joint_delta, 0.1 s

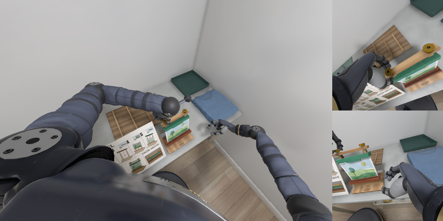R joints 28 33 -39 69 104 -60 -24, 499 -124 944, -44 62 -64, 82 58 0, 25, tips 16 27 124, 23 68 126, 7 67 125, -10 40 66, -22 39 60. L joints 60 38 -84 124 46 -110 135, 404 147 1042, -12 -17 -98, -56 -80 21, 31, tips 15 -24 124, 23 -70 125, 6 -70 125, -10 -40 66, -21 -39 60. Torso joints 887. Base. Head 22 55. Camera 117 27 1587, 53 22 -82, 38 -93 0

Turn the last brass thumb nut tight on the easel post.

R500500500501500500501499t500500500i500500500m500500500r500500500l500500500 L506504492504499507498498t500498500i500502500m500502500r499500500l500500499 B500500500 E499500
